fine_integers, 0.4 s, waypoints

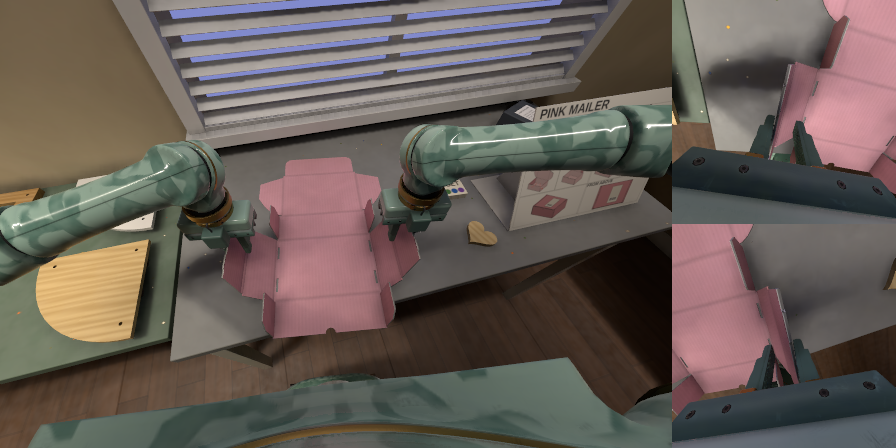R 407 -171 124, 0 0 -100, -2 -100 0, 27. L 413 164 121, 1 0 -100, -2 -100 0, 27. Base. Head -6 56. Camera 152 -7 563, 55 -6 -83, -11 -99 0
40666,-17070,12418,-31410,249,-33,2727,41257,16443,12077,-31373,283,-88,2723,0,0,0,-1063,9782

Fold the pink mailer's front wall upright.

40704,-18182,15624,-31420,181,-97,3225,41156,17589,15561,-31373,353,-135,3634,1,-12,-2,-1057,9780
